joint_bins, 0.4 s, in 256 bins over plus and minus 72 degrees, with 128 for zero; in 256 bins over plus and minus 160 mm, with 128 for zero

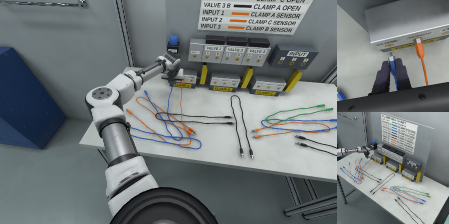R joints -31 90 95 73 -75 -60 -35, 967 -83 71, 48 -10 -87, -21 -98 0, 12. Torso joints 669. Base. Head -4 48. Camera 249 -6 609, 67 -5 -74, -7 -100 0

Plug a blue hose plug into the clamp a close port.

129 128 128 125 128 128 130 1 128 128 128 128 128 128
